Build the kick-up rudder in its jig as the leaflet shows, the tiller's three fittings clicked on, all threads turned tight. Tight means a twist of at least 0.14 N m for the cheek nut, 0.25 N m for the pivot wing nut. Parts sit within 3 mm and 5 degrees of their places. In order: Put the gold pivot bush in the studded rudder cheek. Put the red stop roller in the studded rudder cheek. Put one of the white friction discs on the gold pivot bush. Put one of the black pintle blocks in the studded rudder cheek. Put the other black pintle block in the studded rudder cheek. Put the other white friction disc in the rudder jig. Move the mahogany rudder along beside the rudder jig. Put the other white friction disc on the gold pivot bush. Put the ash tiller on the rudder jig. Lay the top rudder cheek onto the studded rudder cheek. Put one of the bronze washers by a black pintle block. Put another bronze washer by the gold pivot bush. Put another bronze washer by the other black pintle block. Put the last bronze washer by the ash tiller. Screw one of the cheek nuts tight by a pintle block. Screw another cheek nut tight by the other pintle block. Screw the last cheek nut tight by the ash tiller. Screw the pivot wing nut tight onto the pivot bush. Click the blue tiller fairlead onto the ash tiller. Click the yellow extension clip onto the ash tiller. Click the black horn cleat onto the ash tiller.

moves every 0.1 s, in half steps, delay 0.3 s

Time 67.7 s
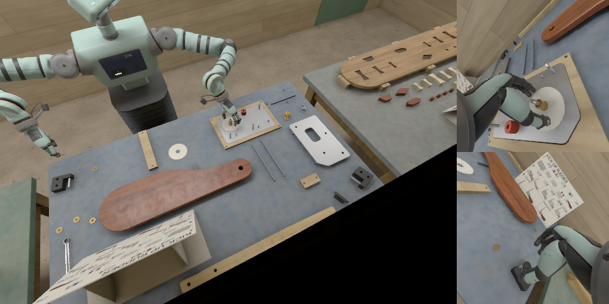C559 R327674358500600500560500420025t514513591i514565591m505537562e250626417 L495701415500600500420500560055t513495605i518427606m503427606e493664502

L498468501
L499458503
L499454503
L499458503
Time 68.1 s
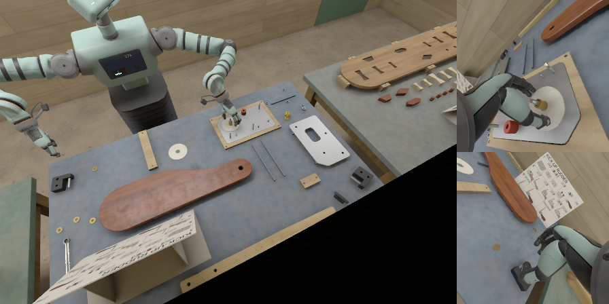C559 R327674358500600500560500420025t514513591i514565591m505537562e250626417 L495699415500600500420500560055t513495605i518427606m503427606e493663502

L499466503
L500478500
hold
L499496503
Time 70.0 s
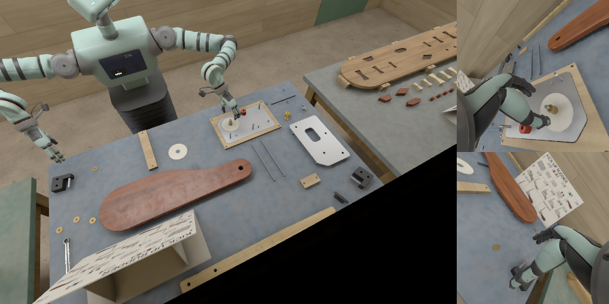C559 R327674358500600500560500420081t513490603i518588605m503589606e250626417 L495689415500600500420500560055t513495605i518427606m503427606e494658501

R466536463500438500500t500507500i500493499m500489500
R466538463500436500500t500505500i500499499m500495500
R466538465500434500500i500496500m500495500
R467538467498434501500t500506500i500498500m501500500
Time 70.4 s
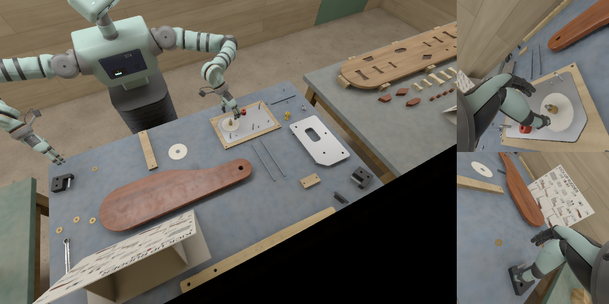C559 R322679353500600501582500443062t513503604i518576606m503579605e250631415 L495689415500600500420500560055t513495605i518427606m503427606e494658501

R467536467498436501500t500509500i500495500m500499500
R469536466498436501500t500501500i500499500
R470534468498438501500t500497500i500499500m500498500
R478524477499454503500
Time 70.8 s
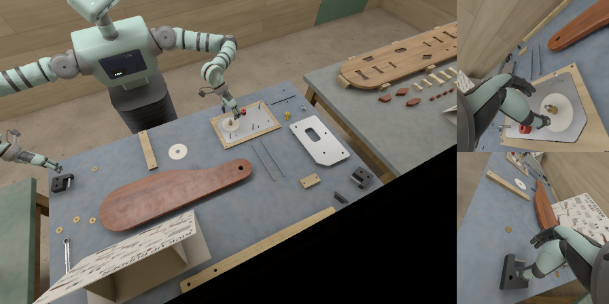C559 R315688344501600501599499490053t513508604i518573605m504574605e255647405 L495689415500600500420500560055t513495605i518427606m503427606e494658501

R491510491t500497500m500499500
R496498502497496503500
R497494503499498503500
R499496503
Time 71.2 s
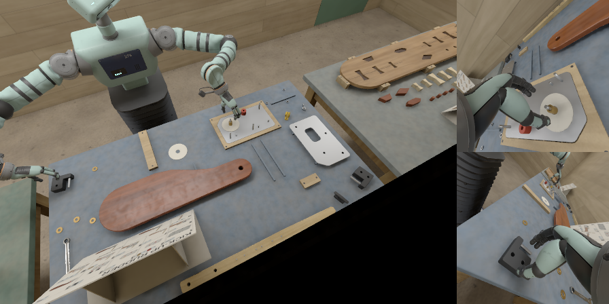C559 R309695338502600501596498528052t513507604i518572605m504572605e264655397 L495689414500600500420500560055t513495605i518427606m503427606e494658501

hold
hold
hold
hold
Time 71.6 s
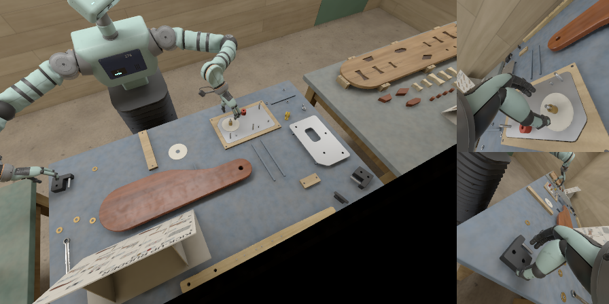C559 R309695338500600501596499529053t513507604i518572605m503572605e264655396 L495689415500600500420500560055t513495605i518427606m503427606e494658501

R506510504
R514522502498500501500
R512526501
R505526502
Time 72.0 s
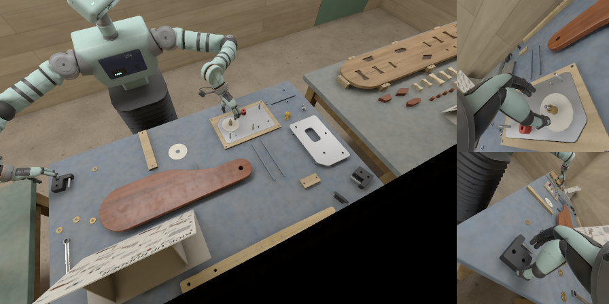C559 R309696338500600501596500529053t513507604i518572605m503572605e264655396 L495689415500600500420500560055t513495605i518427606m503427606e494658501

R502522504
R502516504
R501514502
R499512503
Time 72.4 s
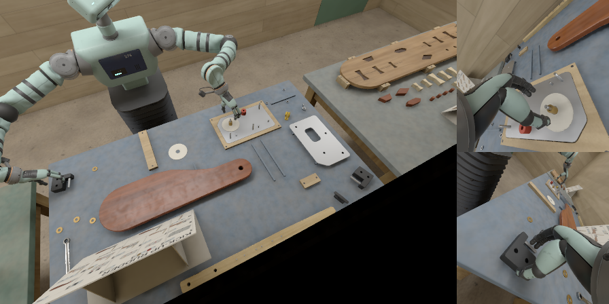C559 R311703338500600500596500529053t513507604i518572605m503572605e265659396 L495689415500600500420500560055t513495605i518427606m503427606e494658501

hold
hold
hold
hold
